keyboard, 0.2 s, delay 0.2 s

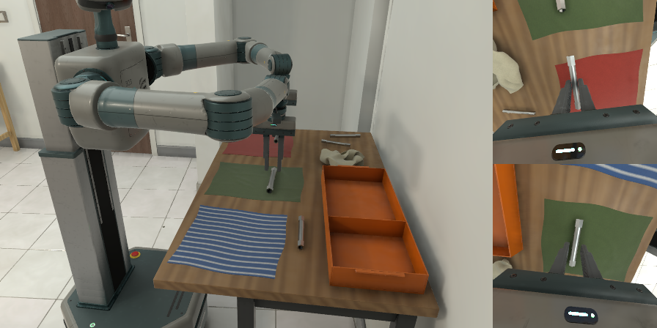R 82 562 1097, 0 100 0, -99 0 16, 29. L 116 547 1345, 0 100 0, -99 0 17, 17. Base. Camera 625, 0 45 89, 100 1 0

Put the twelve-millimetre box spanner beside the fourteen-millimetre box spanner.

R> d7 r1 s33 q1 L> a9 f1 s25 q1 x17
